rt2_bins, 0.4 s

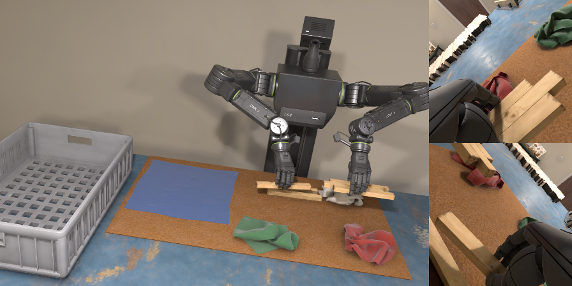R 553 -73 63, 0 0 -100, 93 37 0, 15, tips 12 25 105, 17 52 105, 3 51 105, -10 49 102, -23 48 92. L 597 140 116, 0 0 -100, -100 0 0, 56, tips 13 -7 105, 17 -77 108, 3 -74 106, -10 -74 102, -23 -75 92. Base. Camera 1921 -243 807, -91 -6 -41, -11 99 10

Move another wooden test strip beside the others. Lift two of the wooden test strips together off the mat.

0 131 147 122 127 129 102 254 128 128 128 128 128 128 128 128 128 128 128 128 128 128 128 127 133 134 128 128 128 128 128 128 128 128 128 128 128 128 128 128 128 128 128 128 128 128 128 128
